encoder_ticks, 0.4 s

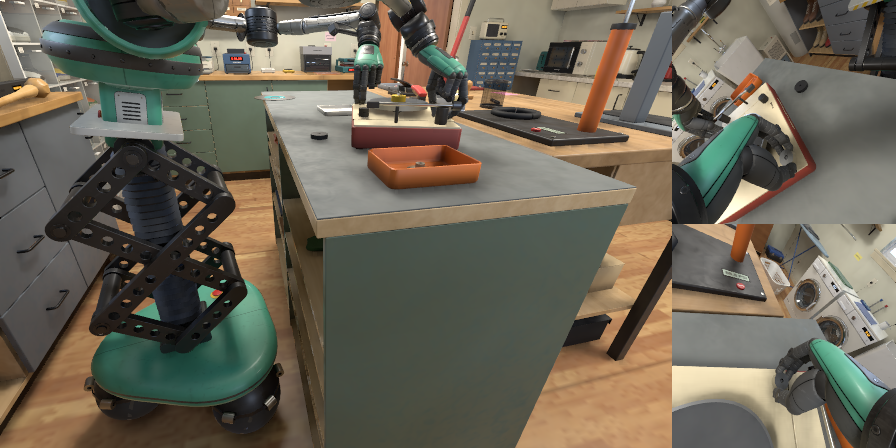R joints 107 43 -101 86 60 -90 101, 620 -280 930, 0 1 -100, 55 -83 0, 17, tips 14 30 124, 24 63 125, 5 61 125, -10 41 57, -22 41 51. L joints 92 13 -78 57 115 -86 -76, 541 -27 932, 0 0 -100, 49 87 0, 17, tips 17 -30 124, 24 -61 125, 6 -63 125, -10 -42 56, -21 -41 51. Torso joints 216. Base. Camera 72 -900 1057, 37 80 -47, 91 -41 1
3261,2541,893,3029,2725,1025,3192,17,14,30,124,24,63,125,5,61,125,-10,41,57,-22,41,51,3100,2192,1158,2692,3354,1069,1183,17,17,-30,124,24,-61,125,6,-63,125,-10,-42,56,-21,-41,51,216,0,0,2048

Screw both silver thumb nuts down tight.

3258,2521,896,3005,2731,1001,3211,2,18,55,115,22,51,121,5,50,120,-10,43,55,-21,42,51,3103,2170,1161,2657,3357,1040,1143,2,15,-54,115,22,-48,120,5,-50,119,-10,-42,56,-21,-42,51,216,0,0,2048
